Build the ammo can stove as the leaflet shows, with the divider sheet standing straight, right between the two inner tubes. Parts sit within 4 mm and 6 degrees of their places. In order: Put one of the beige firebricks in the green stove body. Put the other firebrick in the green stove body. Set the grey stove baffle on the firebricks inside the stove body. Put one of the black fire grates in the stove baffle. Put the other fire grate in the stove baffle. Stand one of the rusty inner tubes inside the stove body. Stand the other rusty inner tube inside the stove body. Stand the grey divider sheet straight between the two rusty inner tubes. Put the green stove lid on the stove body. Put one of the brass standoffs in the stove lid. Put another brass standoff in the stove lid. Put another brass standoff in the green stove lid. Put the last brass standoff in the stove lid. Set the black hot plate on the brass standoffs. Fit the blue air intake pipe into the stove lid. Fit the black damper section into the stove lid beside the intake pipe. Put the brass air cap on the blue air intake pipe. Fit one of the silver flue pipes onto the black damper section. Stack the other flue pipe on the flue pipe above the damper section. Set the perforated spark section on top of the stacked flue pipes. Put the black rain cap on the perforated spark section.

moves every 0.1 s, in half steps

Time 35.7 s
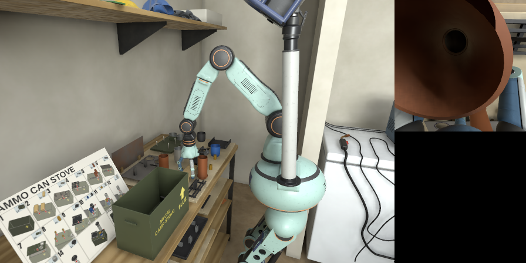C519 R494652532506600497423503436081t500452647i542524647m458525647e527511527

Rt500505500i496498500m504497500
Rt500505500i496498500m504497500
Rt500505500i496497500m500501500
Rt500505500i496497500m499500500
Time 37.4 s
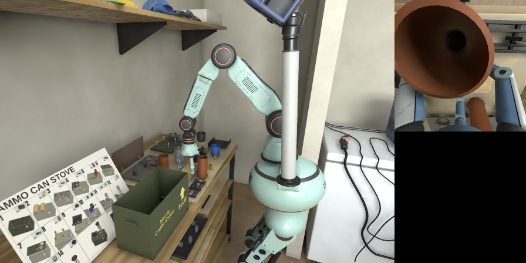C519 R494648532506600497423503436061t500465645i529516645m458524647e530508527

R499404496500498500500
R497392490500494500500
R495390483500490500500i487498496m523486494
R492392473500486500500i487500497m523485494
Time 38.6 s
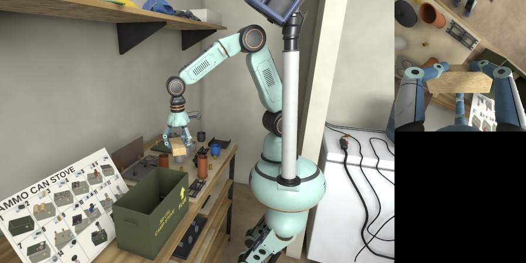C519 R482600496507600503477504403058t500467645i527513645m457523647e551493511

R467510397498446501500
R467510397498446501500i487502497m524486494
R464512396498446501500
R466512395498446501500
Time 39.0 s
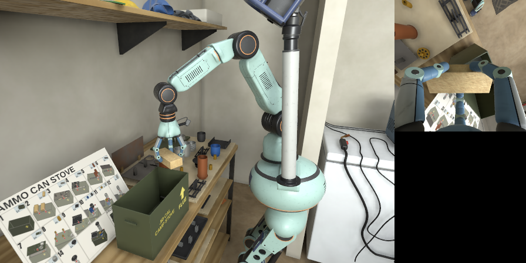C519 R475603473506600505519504402058t500467645i527513645m457524647e542500500

R468510399499446502500
R469508405499450502500
R472508412498454501500i487503497
R478506435498466501500
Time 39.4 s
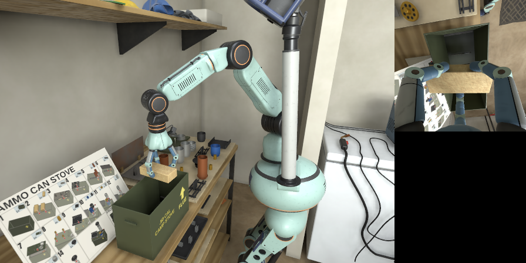C519 R468606452504600506554503416058t500467645i527513645m457524647e535508489

R485504457499478502500
R494498481499488502500
R498496494
hold
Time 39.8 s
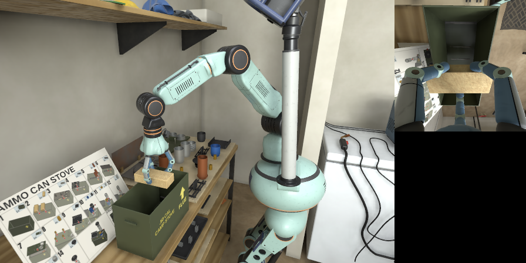C519 R466606446502600506564503423058t500468645i527514645m457524647e533511485

hold
hold
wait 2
R503500503496502495500t500507498i487503497
R504502505491504490500
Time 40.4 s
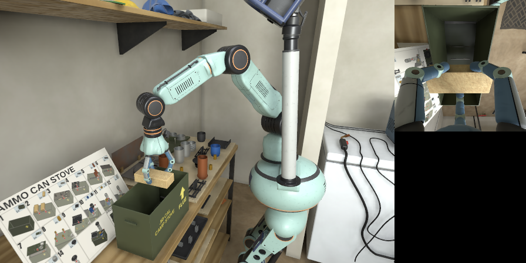C519 R466607447504600505563502422058t500468645i527514645m457524647e532511486

R502508506491506490500
R501512504493504492500
R502518501496502495500t500508498i489495496m525487494
R502522501
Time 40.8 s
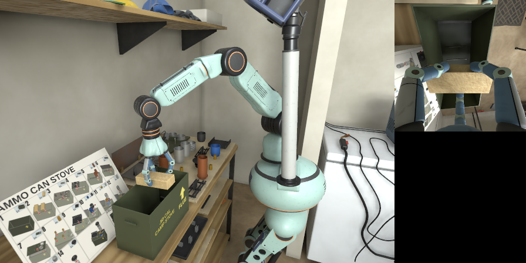C519 R467610447510599500561494421058t500468645i527514645m457524647e530513487

R501524502
R500526500i488499496m523486494
R500536500
R500550500
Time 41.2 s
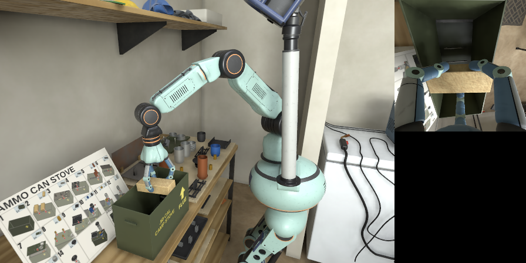C519 R467617447510599500560494421058t500467645i528511644m458524647e528515486

R500562500t500509497i487501497m522485494
R502570499
R500570500
R500572500
